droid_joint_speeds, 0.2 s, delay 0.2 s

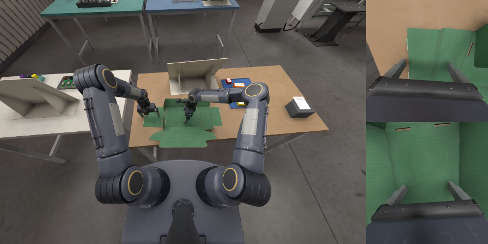R joints 12 75 37 81 -61 48 -41, 527 -14 17, 0 26 -96, 100 1 0, 108. L joints 3 57 -10 87 -16 35 6, 523 239 21, 0 -5 -100, 1 -100 5, 110. Torso joints 579. Base. Head 0 60. Camera 39 1 776, 50 0 -87, 0 -100 0

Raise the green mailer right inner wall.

[0.00, 0.00, 0.00, 0.00, 0.00, 0.00, 0.00, 0.02, -0.01, 0.04, 0.00, -0.02, 0.00, -0.02, 0.01, 0.00, 0.000, 0.000, 0.000, 0.00, 0.00, 0.00]
